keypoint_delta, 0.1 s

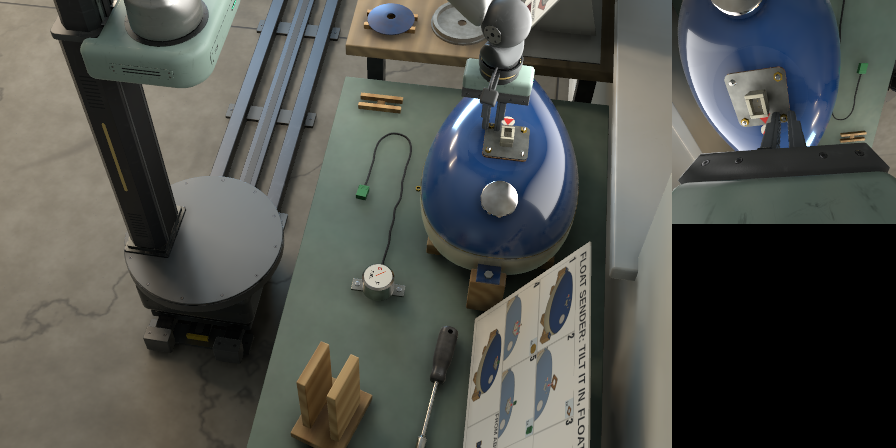R 228 1175 1105, 0 100 1, -97 0 23, 9. Camera 1399, -3 80 60, 100 4 0

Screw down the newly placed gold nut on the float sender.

R500500500490500487510500507
